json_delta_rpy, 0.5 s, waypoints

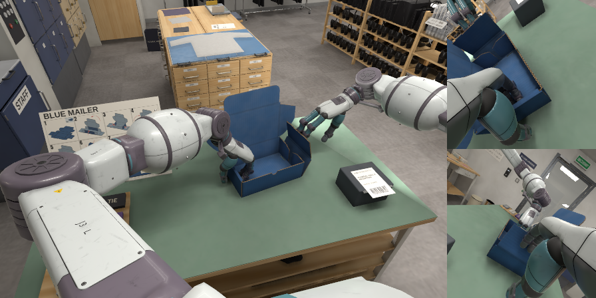R 798 -216 930, 0 39 -92, -16 91 39, 87, tips 22 3 154, 30 111 155, 6 110 155. L 746 97 850, 3 23 -97, -18 96 22, 44, tips 21 -26 153, 30 -89 154, 6 -90 155. Base. Camera 89 253 1535, 76 -14 -64, -21 -98 -3

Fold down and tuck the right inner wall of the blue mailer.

{"right": {"position": {"x": -11.6, "y": 64.0, "z": -15.0}, "rotation": {"roll": -2.5, "pitch": -0.1, "yaw": 0.1}, "grip": 0.56, "thumb": {"thumb_x": 0.0, "thumb_y": 11.0, "thumb_z": 0.0}, "index": {"index_x": 0.0, "index_y": -9.5, "index_z": 0.0}, "middle": {"middle_x": 0.0, "middle_y": -8.9, "middle_z": -0.1}}, "left": {"position": {"x": -1.0, "y": -0.9, "z": -16.8}, "rotation": {"roll": 1.0, "pitch": 0.3, "yaw": -0.1}, "grip": 0.50, "thumb": {"thumb_x": -0.2, "thumb_y": -0.2, "thumb_z": 0.0}, "index": {"index_x": 2.0, "index_y": -31.0, "index_z": 0.0}, "middle": {"middle_x": 0.0, "middle_y": -0.8, "middle_z": 0.0}}, "base": {"forward": 0.0, "left": 0.2, "turn_left": 0.0}}
